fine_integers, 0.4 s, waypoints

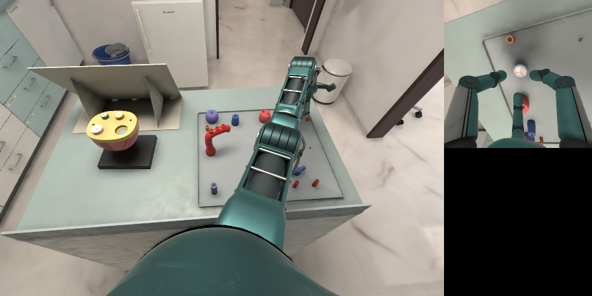R 668 -332 935, 9 -5 -99, -72 69 -10, 48, tips 0 -32 152, 28 16 152, -28 16 152. Base. Head -5 54. Camera 102 -7 1506, 58 -5 -81, -9 -100 0
66771,-33207,93484,-12055,28316,-1255,4766,0,-3203,15223,2811,1623,15235,-2762,1595,15214,0,0,0,-856,9507

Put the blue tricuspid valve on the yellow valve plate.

66630,-33432,88520,-11929,28356,-1318,4748,0,-3191,15219,2845,1581,15230,-2773,1597,15208,-13,0,-2,-832,9506
